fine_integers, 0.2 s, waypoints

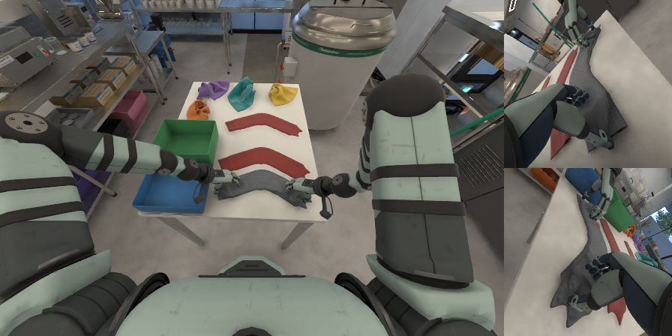R 396 -172 814, 1 1 -100, 57 82 1, 58, tips 12 7 104, 17 77 105, 3 77 105, -11 72 102. L 430 100 814, 1 -1 -100, -39 92 -1, 79, tips 12 7 104, 18 -85 105, 4 -85 105, -11 -86 103. Base. Head 0 56. Camera 125 1 1411, 56 0 -83, 0 -100 0
39566,-17242,81437,9355,29883,180,5775,1242,652,10443,1726,7673,10538,314,7702,10524,-1062,7248,10211,42976,10004,81436,-6288,30736,-110,7943,1229,707,10428,1831,-8499,10451,361,-8493,10502,-1087,-8635,10263,0,0,0,0,9778

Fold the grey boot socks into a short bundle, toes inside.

39642,-17051,81186,9478,29912,-4,4904,1241,1101,10443,1726,7172,10538,313,7199,10494,-1062,6749,10211,42927,10032,81266,-6291,30778,6,7852,1247,681,10437,1760,-8477,10533,364,-8309,10536,-1082,-8652,10259,-8,-17,-1,0,9782
